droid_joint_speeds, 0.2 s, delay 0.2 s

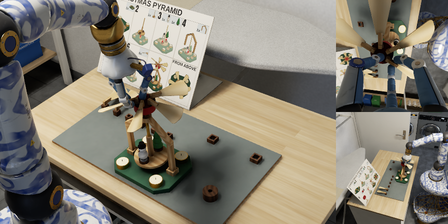R joints -7 -4 -4 118 -7 61 -135, 407 -12 254, 9 -10 -99, -77 63 -13, 21, tips 0 -28 147, 13 6 145, -12 5 145. Torso joints 501. Base. Camera -375 -594 959, 67 41 -61, 47 -88 -8

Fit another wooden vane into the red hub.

[-0.06, 0.15, 0.10, -0.34, -0.01, 0.23, 0.41, 0.77, 0.000, 0.013, 0.000, 0.012, 0.008, 0.002, -0.014, 0.015, 0.008, 0.000, 0.000, 0.000, 0.00]
